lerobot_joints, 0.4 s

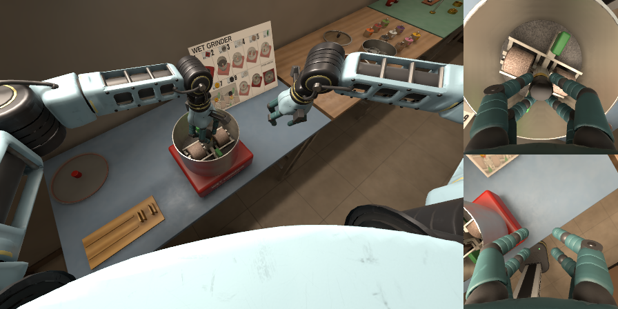R joints 91 69 -94 127 -107 78 -20, 449 -237 255, 30 0 -95, -16 -99 -5, 34, tips 18 -25 131, 19 25 131, -19 25 131, -19 -25 131. L joints 89 14 -100 84 -91 79 -149, 477 7 194, 0 0 -100, -78 63 0, 24, tips 19 21 131, 19 -19 131, -19 -13 132, -19 15 129. Torso joints 855. Base. Camera 120 -13 677, 47 -9 -88, -19 -98 0
{"right_j1.pos": 90.6, "right_j2.pos": 68.6, "right_j3.pos": -94.0, "right_j4.pos": 127.3, "right_j5.pos": -107.2, "right_j6.pos": 78.2, "right_j7.pos": -19.9, "right_grip.pos": 31, "right_thumb_x.pos": 18.3, "right_thumb_y.pos": -25.4, "right_thumb_z.pos": 130.8, "right_index_x.pos": 18.6, "right_index_y.pos": 25.2, "right_index_z.pos": 130.7, "right_middle_x.pos": -18.6, "right_middle_y.pos": 24.8, "right_middle_z.pos": 130.9, "right_ring_x.pos": -18.6, "right_ring_y.pos": -25.3, "right_ring_z.pos": 130.7, "left_j1.pos": 88.7, "left_j2.pos": 14.4, "left_j3.pos": -100.2, "left_j4.pos": 84.1, "left_j5.pos": -90.6, "left_j6.pos": 79.5, "left_j7.pos": -148.8, "left_grip.pos": 21, "left_thumb_x.pos": 19.3, "left_thumb_y.pos": 20.8, "left_thumb_z.pos": 130.6, "left_index_x.pos": 18.6, "left_index_y.pos": -19.0, "left_index_z.pos": 130.8, "left_middle_x.pos": -18.6, "left_middle_y.pos": -13.2, "left_middle_z.pos": 131.8, "left_ring_x.pos": -18.6, "left_ring_y.pos": 14.5, "left_ring_z.pos": 129.4, "t1.pos": 855.1, "forward.pos": 0.0, "left.pos": 0.0, "turn_left.pos": 0.0}

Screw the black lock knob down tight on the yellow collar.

{"right_j1.pos": 90.6, "right_j2.pos": 68.5, "right_j3.pos": -94.0, "right_j4.pos": 127.1, "right_j5.pos": -107.1, "right_j6.pos": 78.2, "right_j7.pos": -20.0, "right_grip.pos": 31, "right_thumb_x.pos": 18.3, "right_thumb_y.pos": -25.5, "right_thumb_z.pos": 130.8, "right_index_x.pos": 18.6, "right_index_y.pos": 24.9, "right_index_z.pos": 130.6, "right_middle_x.pos": -18.6, "right_middle_y.pos": 24.9, "right_middle_z.pos": 130.9, "right_ring_x.pos": -18.6, "right_ring_y.pos": -25.1, "right_ring_z.pos": 130.4, "left_j1.pos": 88.2, "left_j2.pos": 14.2, "left_j3.pos": -99.6, "left_j4.pos": 83.5, "left_j5.pos": -90.6, "left_j6.pos": 80.1, "left_j7.pos": -89.4, "left_grip.pos": 30, "left_thumb_x.pos": 18.3, "left_thumb_y.pos": 24.2, "left_thumb_z.pos": 130.6, "left_index_x.pos": 18.6, "left_index_y.pos": -25.2, "left_index_z.pos": 130.8, "left_middle_x.pos": -18.6, "left_middle_y.pos": -26.7, "left_middle_z.pos": 130.2, "left_ring_x.pos": -18.6, "left_ring_y.pos": 25.5, "left_ring_z.pos": 131.1, "t1.pos": 855.0, "forward.pos": -0.1, "left.pos": -0.1, "turn_left.pos": 0.0}
